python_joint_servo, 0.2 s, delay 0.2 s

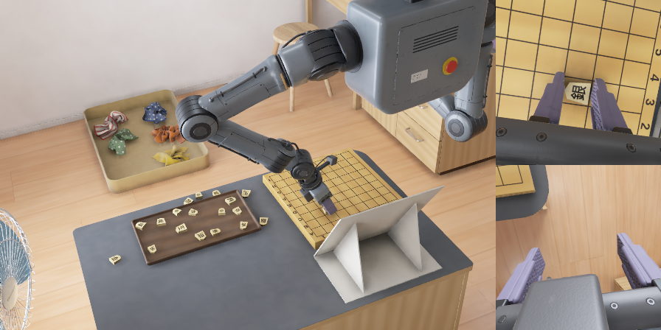R joints -13 -1 -12 130 27 -102 -104, 376 -168 194, 25 21 -95, 97 -3 25, 94. L joints 43 66 -125 127 -5 -30 -164, 97 177 47, -3 -43 -90, -100 7 0, 35. Torso joints 554. Base. Camera -1150 994 1305, 74 -33 -59, -45 -89 -7
right.servo_j([-0.226, -0.019, -0.209, 2.263, 0.466, -1.775, -1.821])
right.gripper.move(0.094)
left.servo_j([0.749, 1.147, -2.184, 2.222, -0.093, -0.519, -2.862])
left.gripper.move(0.035)
torso.move(0.554)
base.move(0.000, 0.000, 0.000)

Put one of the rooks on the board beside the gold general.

left.servo_j([0.777, 1.202, -2.179, 2.282, -0.132, -0.528, -2.859])
